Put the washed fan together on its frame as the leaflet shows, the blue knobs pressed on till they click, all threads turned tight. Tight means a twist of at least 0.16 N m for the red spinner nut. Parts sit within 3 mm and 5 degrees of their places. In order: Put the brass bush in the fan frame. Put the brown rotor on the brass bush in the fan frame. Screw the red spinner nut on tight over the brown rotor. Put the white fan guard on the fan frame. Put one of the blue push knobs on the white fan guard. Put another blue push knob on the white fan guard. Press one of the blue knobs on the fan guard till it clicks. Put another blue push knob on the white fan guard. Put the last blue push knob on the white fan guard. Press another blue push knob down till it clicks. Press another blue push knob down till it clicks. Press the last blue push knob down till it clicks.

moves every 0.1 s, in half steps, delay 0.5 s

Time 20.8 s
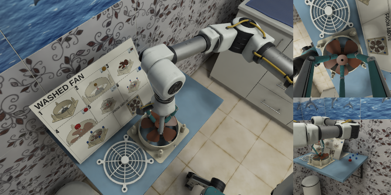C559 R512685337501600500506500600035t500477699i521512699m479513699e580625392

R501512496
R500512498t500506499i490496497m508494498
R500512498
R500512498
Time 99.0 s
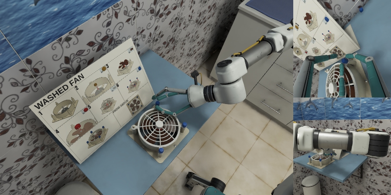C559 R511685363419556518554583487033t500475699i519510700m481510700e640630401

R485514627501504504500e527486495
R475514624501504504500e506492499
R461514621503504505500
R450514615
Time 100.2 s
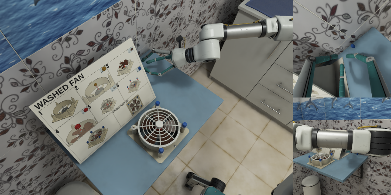C559 R499688416418552524550585485032t500478699i519511700m480511700e645627401

hold
hold
R495504495500494500500
R489506504500490500500e487496502
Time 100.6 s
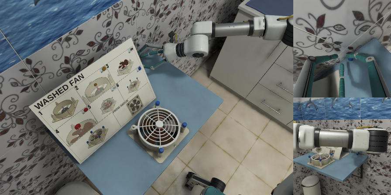C559 R492694428417550525548586485032t500478699i519511700m480511700e637628402

R490516510e484506501
R494524509
R498528500
R501524494
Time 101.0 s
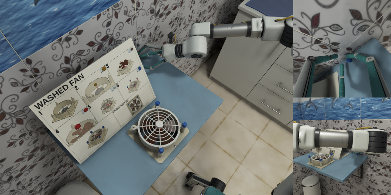C559 R492695429417550526547587484032t500478699i519511700m480511700e636629402

R499514494502500500500
R501506492
hold
hold
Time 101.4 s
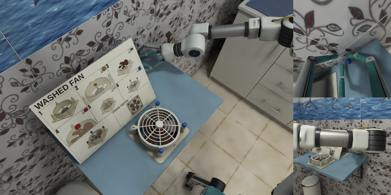C559 R490698431416550522548586486032t500478699i519511700m480511700e634629402

hold
hold
hold
R499496492
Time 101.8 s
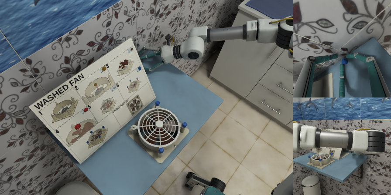C559 R490701431416550522548587487032t500478699i519511700m480511700e633631402

R500494490
R500494488
hold
R500498490
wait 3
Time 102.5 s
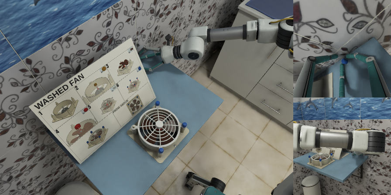C559 R490701431416550522548587487032t500478699i519511700m480511700e633631402

Ri494497500m506497500
hold
Ri494497500m506497500
Ri494496499m506497499
Ri493496499m507497499
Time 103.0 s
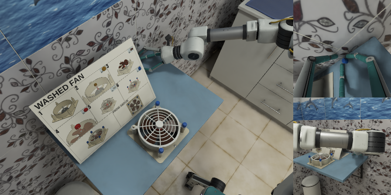C559 R490701431416550522548587487032t500478699i519511700m480511700e633631402

Ri492496498m507497499
Ri493499498
hold
Rm507499498
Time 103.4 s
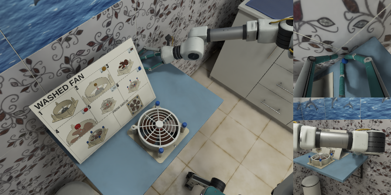C559 R490701431416550522548587487024t500478699i514508700m485508700e633631402

Ri494500499
hold
hold
R502482490500498500500
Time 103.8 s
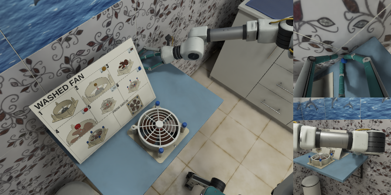C559 R490701431416550522548587487021t500478699i512505700m486506700e633631402

R505466485
R516450466500496500500
R529444440500494500500
R544444415500494500500
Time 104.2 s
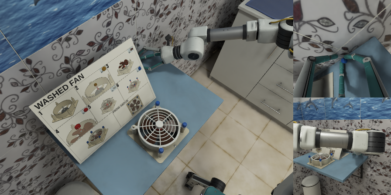C559 R490701431416550522548587487021t500478699i513506700m487506700e633631402

R554448396500492500500
R560456385
R563462381500492498500
R563468379500492498500
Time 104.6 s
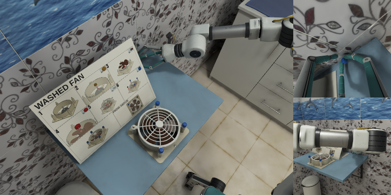C559 R491696428416550521548587487021t500478699i513506700m487506700e635629402

R561472379500492500500
R551476375500492500500
R538476371500492500500e524488492
R514476368500492500500
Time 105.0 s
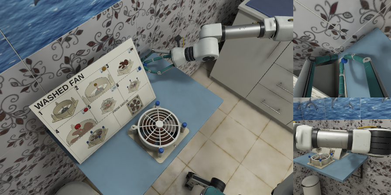C559 R500688412415550518549587489021t500478699i513506700m487506700e646627401

R492474368500492500500
R467476372
R450476377498492498500
R437478381498492500500
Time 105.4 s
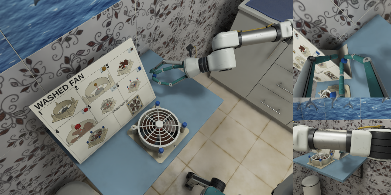C559 R510683392415550514549587491021t500478699i513506700m487506700e656625398

R432480384500492500500e379522516
R430486383500494500500e364524508
R430492385502494500500e364524501
R436506395500494500500e377532492
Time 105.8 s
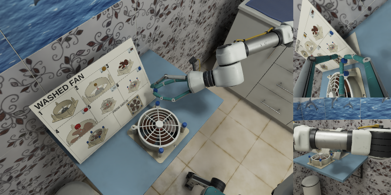C559 R508680371414550511549587493021t500478699i513506700m487506700e651626400

R446516409500494502500e399534485
R463526434500494502500
R479532461
R491524482
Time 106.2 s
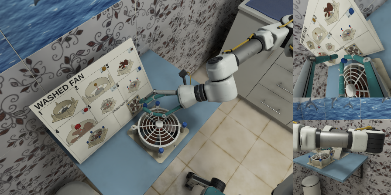C559 R497677352414550507550586495021t500478699i513506701m487506700e630630403

R499514494500498500500
R501502496
hold
hold
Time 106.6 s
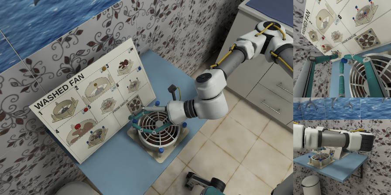C559 R488680337413550504550587497021t500478699i513506700m487506700e611635401

hold
hold
hold
R500498500
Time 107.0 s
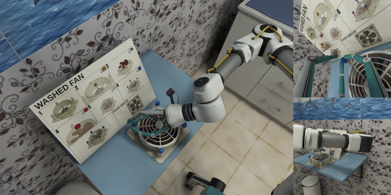C559 R487683336413550503550587497021t500478699i513506701m487506700e609638400

R500498502
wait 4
R500500498502500500500
R501504496
R501508496502500498500
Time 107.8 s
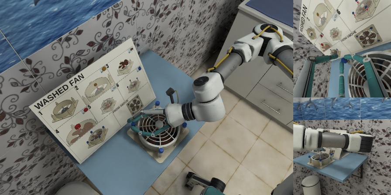C559 R487683337413550503550587497021t500478699i513506701m487506700e610638400

R501510496
R501512496
R501512496
R501512496
R500508498
hold
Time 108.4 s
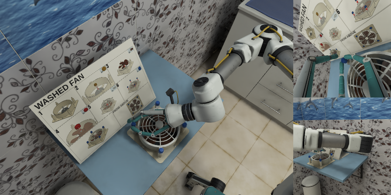C559 R487684337413550503550587498021t500478699i513506700m487506700e610638400

hold
hold
R500500498i495499499m505499499
Ri498500500m502500500
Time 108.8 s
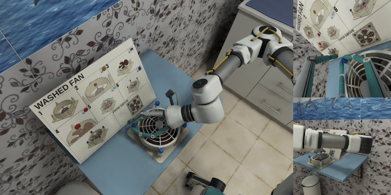C559 R487686337414550504550586498021t500478699i513506700m487506700e609639400

Rt500499500i501500500m499500500
Rt500498500i501501500m499501500
Rt500497500i502501500m499501500
Rt500497500i502502500m498502500
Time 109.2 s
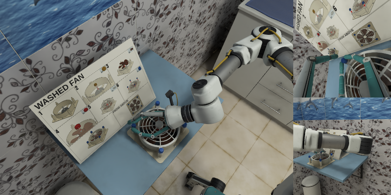C559 R487687337414550503550586498021t500478699i513506700m487506700e610640400

R501488496499502494500t500496500i505503499m496503499
R501476496499504484500t500499500i507505499m494505499
R499468496497504473500t500501500i505504499m496504499
R499468494497504463500t500503500e449436499
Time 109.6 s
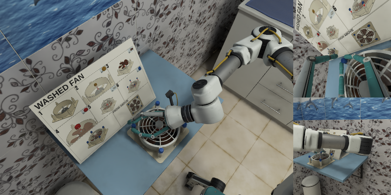C559 R487687337414550504550586498024t500476699i514507701m485506701e610640400

R499470494496506457500t500503500
R497470493497506453500
R497474495495506452500i499500500
R495476495495506452500
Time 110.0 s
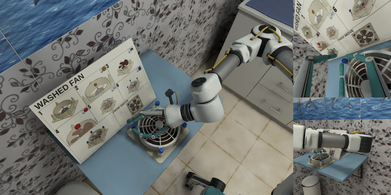C559 R487685337416555504554584497035t500473699i520511700m480510700e608638400

R495480495495506452500
R495484495497506453500
R492486497497506453500
R494490497496506457500
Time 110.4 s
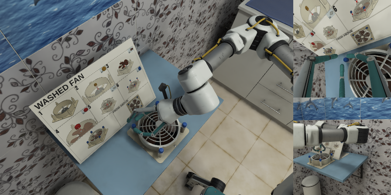C559 R488682337429571505570571493035t500476699i521512700m479512699e598628399

R494492497498504469500
hold
R501496496499500494500
hold
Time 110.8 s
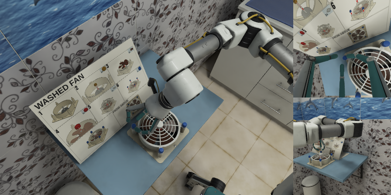C559 R489680337455589505588546488034t500476699i520512700m479512699e586621395

R500498498500500500500
hold
R500498498
Rt500501500m501500500
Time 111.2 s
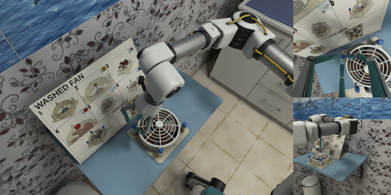C559 R489680336471595504594530486034t500476699i520512700m479512699e578618391

Rt500516503i496499503m504498503
Rt500547501i493499509m509495508
Rt500576489i483496511m514491511
Rt500578475i479494509m518489509
Rt500552475
Rt500526482m509494501
